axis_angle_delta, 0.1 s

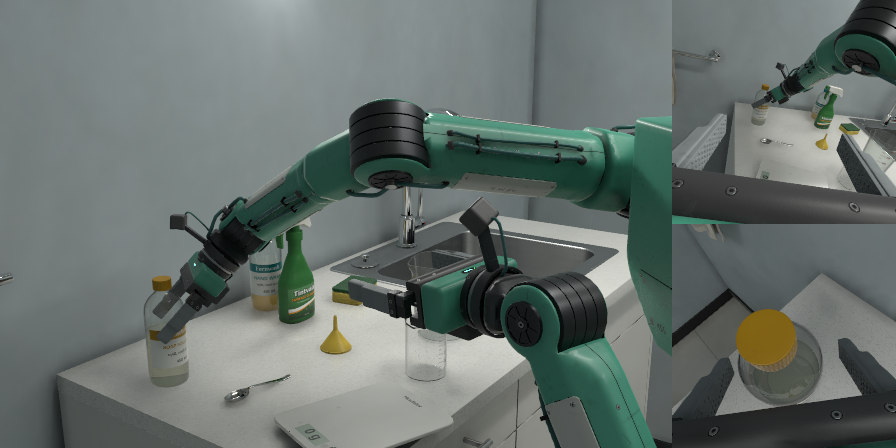R 797 -440 104, 69 10 -71, 15 -99 0, 104. L 486 0 311, 49 -87 -7, -87 -49 8, 110. Camera 652 834 594, -11 -96 -26, -99 12 -2

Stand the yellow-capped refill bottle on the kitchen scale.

right position: 0.0 0.1 -0.2; rotation: -0.55 -0.83 -0.09 0.1
left position: 0.0 0.0 0.0; rotation: -0.38 -0.92 -0.07 0.1
